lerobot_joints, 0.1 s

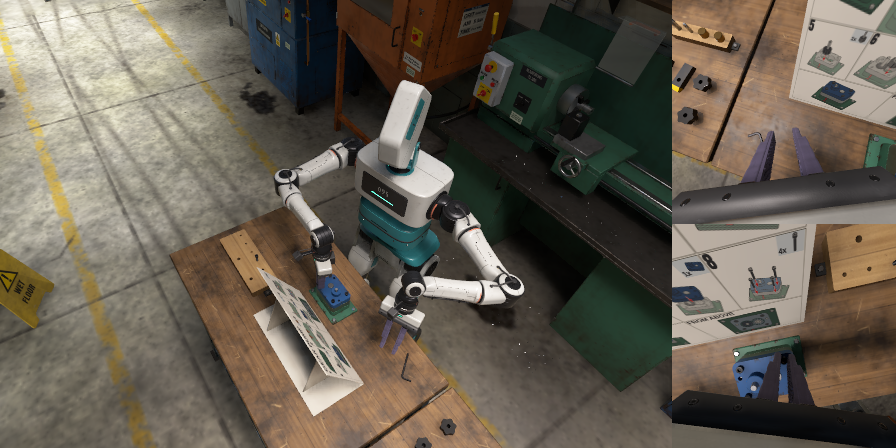R joints 90 11 -85 85 -91 95 108, 461 4 972, 1 0 -100, -55 -83 -1, 12. L joints 82 68 -73 115 -106 89 58, 488 341 999, 33 8 -94, 22 -98 0, 32. Torso joints 380. Base. Camera 1111 630 2310, -50 -44 -75, -69 72 4
{"right_j1.pos": 90.0, "right_j2.pos": 10.7, "right_j3.pos": -85.0, "right_j4.pos": 85.1, "right_j5.pos": -91.0, "right_j6.pos": 94.7, "right_j7.pos": 107.8, "right_grip.pos": 9, "left_j1.pos": 82.2, "left_j2.pos": 67.9, "left_j3.pos": -73.4, "left_j4.pos": 114.6, "left_j5.pos": -105.8, "left_j6.pos": 89.5, "left_j7.pos": 57.7, "left_grip.pos": 25, "t1.pos": 379.7, "forward.pos": 0.0, "left.pos": 0.0, "turn_left.pos": 0.0}

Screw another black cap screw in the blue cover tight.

{"right_j1.pos": 89.8, "right_j2.pos": 10.7, "right_j3.pos": -84.8, "right_j4.pos": 85.2, "right_j5.pos": -90.7, "right_j6.pos": 95.0, "right_j7.pos": 136.9, "right_grip.pos": 6, "left_j1.pos": 82.2, "left_j2.pos": 68.0, "left_j3.pos": -73.4, "left_j4.pos": 114.7, "left_j5.pos": -105.8, "left_j6.pos": 89.4, "left_j7.pos": 57.7, "left_grip.pos": 25, "t1.pos": 379.8, "forward.pos": 0.1, "left.pos": 0.1, "turn_left.pos": 0.0}
